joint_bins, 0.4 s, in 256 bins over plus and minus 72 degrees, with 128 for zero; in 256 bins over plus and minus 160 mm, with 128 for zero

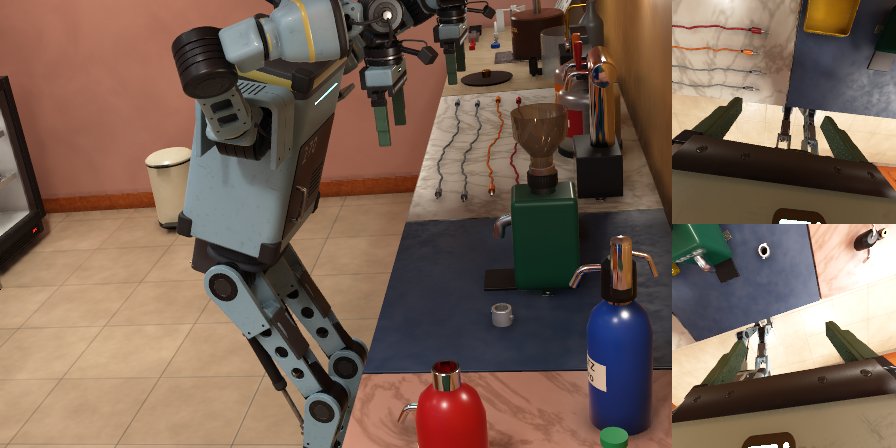R joints 8 128 31 105 129 -93 31, 389 -368 412, 0 0 -100, 0 -100 0, 110. L joints 135 46 -86 111 115 -104 69, 405 205 362, 0 0 -100, 0 -100 0, 110. Torso joints 460. Base. Camera 798 -1888 889, -31 87 -38, 95 28 -13

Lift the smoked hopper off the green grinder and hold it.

128 128 128 128 128 128 128 255 128 128 128 128 128 128 128 255 128 146 84 131
